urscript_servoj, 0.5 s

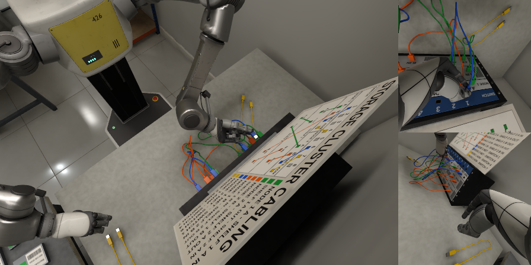R joints 70 89 -82 111 121 -23 -30, 621 -348 192, 13 22 -97, 66 71 25, 8, tips 16 34 134, 17 68 135, 7 47 80, -11 43 71. L joints 109 37 -126 108 59 -77 -33, 724 212 257, 73 68 -1, -2 4 100, 0, tips 17 -39 135, 18 -62 137, 7 -49 67, -12 -47 59. Torso joints 696. Base. Camera 829 -98 941, -29 24 -93, 65 76 -1
servoj([1.2174, 1.5528, -1.4267, 1.9437, 2.1116, -0.4000, -0.5251]) # right
rq_move(236) # right
set_thumb([0.016, 0.034, 0.134]) # right
set_index([0.017, 0.068, 0.135]) # right
set_middle([0.007, 0.047, 0.080]) # right
set_ring([-0.011, 0.043, 0.071]) # right
servoj([1.9109, 0.6429, -2.1952, 1.8861, 1.0303, -1.3494, -0.5757]) # left
rq_move(255) # left
set_thumb([0.017, -0.039, 0.135]) # left
set_index([0.018, -0.062, 0.137]) # left
set_middle([0.007, -0.049, 0.067]) # left
set_ring([-0.012, -0.047, 0.059]) # left
set_torso([0.696])
set_base([0.000, 0.000, 0.0000])

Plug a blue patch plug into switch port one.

servoj([1.2156, 1.5483, -1.4248, 1.9369, 2.1150, -0.4029, -0.5289]) # right
rq_move(235) # right
set_index([0.017, 0.069, 0.136]) # right
set_middle([0.007, 0.048, 0.080]) # right
set_ring([-0.011, 0.044, 0.070]) # right
servoj([1.8977, 0.6425, -2.1863, 1.8290, 1.0387, -1.3149, -0.6179]) # left
set_thumb([0.021, -0.060, 0.128]) # left
set_index([0.021, -0.040, 0.128]) # left
